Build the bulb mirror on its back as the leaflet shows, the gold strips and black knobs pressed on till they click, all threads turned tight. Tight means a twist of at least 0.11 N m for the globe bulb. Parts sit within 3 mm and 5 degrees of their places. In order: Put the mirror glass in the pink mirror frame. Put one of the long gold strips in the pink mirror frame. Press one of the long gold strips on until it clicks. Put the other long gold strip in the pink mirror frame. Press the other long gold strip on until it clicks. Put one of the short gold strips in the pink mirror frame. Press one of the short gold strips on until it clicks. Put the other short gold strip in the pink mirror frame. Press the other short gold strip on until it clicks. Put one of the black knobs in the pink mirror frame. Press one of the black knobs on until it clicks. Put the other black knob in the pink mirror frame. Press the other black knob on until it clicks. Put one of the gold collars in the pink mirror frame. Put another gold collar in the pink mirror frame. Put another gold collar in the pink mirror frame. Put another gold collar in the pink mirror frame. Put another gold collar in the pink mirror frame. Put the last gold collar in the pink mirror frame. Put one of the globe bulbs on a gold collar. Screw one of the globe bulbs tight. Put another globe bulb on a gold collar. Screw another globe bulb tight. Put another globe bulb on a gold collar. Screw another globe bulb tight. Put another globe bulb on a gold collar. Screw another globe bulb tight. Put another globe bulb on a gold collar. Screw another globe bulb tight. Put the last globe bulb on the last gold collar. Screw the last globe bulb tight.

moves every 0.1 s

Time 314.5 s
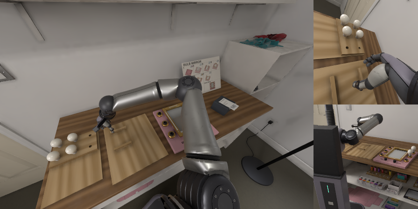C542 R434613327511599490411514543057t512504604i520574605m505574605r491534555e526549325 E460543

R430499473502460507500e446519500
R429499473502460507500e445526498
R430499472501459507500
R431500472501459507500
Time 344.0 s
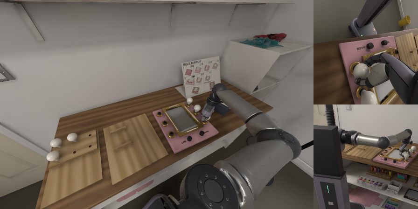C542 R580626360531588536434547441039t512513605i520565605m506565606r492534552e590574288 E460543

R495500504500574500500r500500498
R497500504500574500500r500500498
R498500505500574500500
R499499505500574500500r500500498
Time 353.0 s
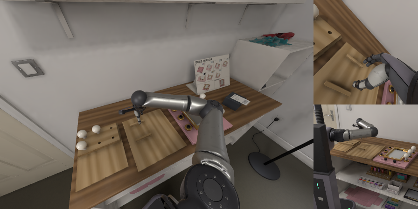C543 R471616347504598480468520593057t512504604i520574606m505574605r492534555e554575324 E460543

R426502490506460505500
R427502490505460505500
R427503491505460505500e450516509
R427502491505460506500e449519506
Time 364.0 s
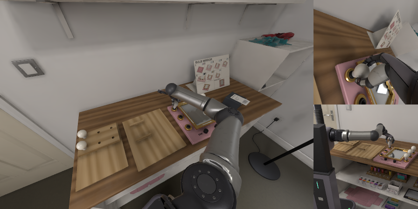C542 R533624390500600500570500571039t512514604i520565605m505566605r492536546e569577315 E460543

R499501499499553499500
R499501499499540499500
R499501499499524499500
hold
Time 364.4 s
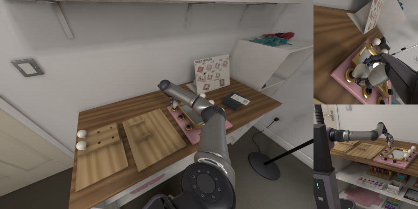C542 R533624390500600500593500537039t511514604i520565605m505566605r492536546e558581321 E460543

hold
hold
hold
R499501499499501499500t502508499i499496500m500496500
R499501499499502500500t501500500i500499500m500499500
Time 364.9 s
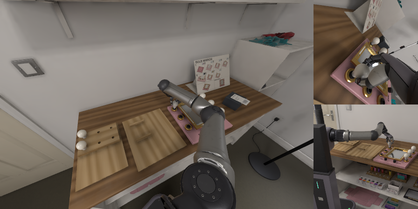C542 R533624390501600500594499535039t512514604i520565605m505566605r492536546e557581322 E460543

Rt500498500i500501500m500501500
R499501499499499500500t500497500i500503500m500503500
R500500499498481502500t500497500i500504500m500504500
R500499499496461504500t500497500
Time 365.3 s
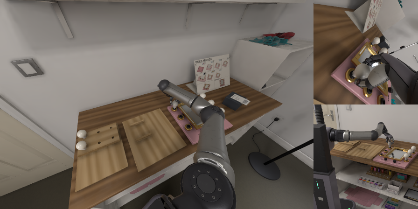C543 R533625390500600499593500538045t511511604i520568605m505569605r492536546e558581321 E460543

R502498499494444506500t500497500
R501498499493437506500t501498500r500499504
R500498499492434505500
R499498500491434503500r500499504
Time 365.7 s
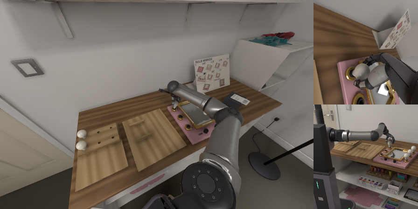C542 R533625390497599490550510586049t512508604i520570605m506571605r492535549e570577314 E460543

R499498500491434502500r500499505
R499498501491434500500
R498499501492433498500r500499504
R498499501493433497500r500500502
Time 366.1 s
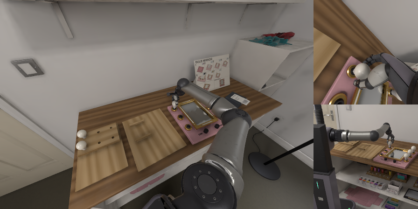C542 R533625390508598480479521595050t512508604i520570605m506571605r492534554e573575312 E460543

R497499500494433495500
R496499499494433494500
R496499498495433493500
R496499497497433492500e471510518
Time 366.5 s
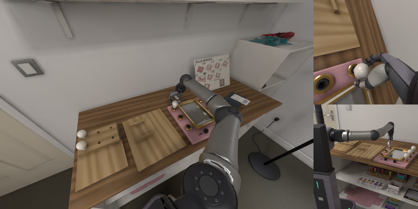C543 R533625390528595486422531555050t512508604i520570605m506571605r492534555e567576316 E460543

R497499496499432491500e473511517
R498500495500432491500e477509512
R499500495502433491500e483504509
R500500495503435491500t500505500i500496500m500496500e489502505
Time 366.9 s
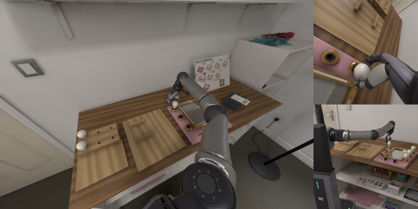C543 R533625390538592511409540487050t512508604i520570605m506571605r492534555e559579321 E460543

R500499495504442493500t500506500i500495500m500490500e495501503
R501499496503452496500i500495500m500495500
R500499497502469498500t500505500i500495500m500501500
R500499498501489499500t500503500i499499500m500499500
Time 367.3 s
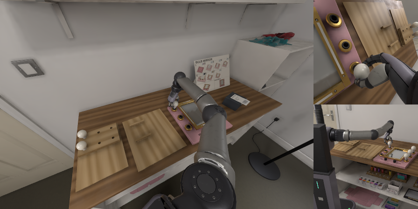C543 R533625390530589535432546442042t512512604i520566605m505566605r492534555e558580321 E460543

R499499500500519499500t501510499i499496500m500495499r500500498
R498500502500546499500t501516497i499493499m500491498
R497500504500564499500t502518497i499492499r500500497
R497500504500573500500t502515498e501502499
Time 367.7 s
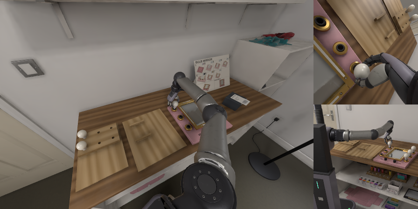C543 R533625390542588522417547470039t512514604i520565605m506565605r492534553e558579321 E460543

R498500505500575500500t501512499i499493499m500493499r500500498e500504499
R500500505500576500500r500500498
R501500505501577500500t501513498r500500498
R502500504501577500500r500500498
